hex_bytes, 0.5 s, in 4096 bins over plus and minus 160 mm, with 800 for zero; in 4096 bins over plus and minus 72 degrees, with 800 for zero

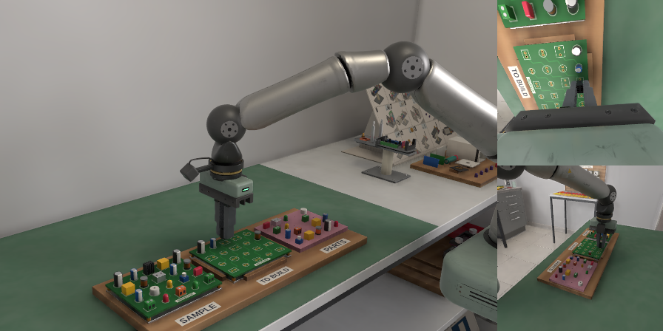R -35 486 1015, 0 100 0, -70 0 72, 12. Camera 1397, 1 32 95, 100 -3 0

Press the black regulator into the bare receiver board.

801803839800800800FF3
